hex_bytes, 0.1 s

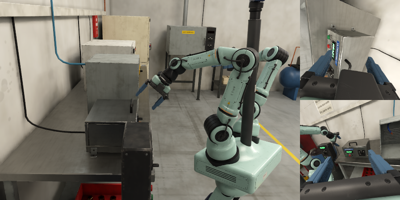R 437 285 1544, -89 7 -44, -44 9 90, 94. L -7 391 1145, -64 77 -2, -77 -64 -1, 94. Camera 676, 1 32 95, 100 -3 0

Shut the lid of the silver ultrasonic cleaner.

done
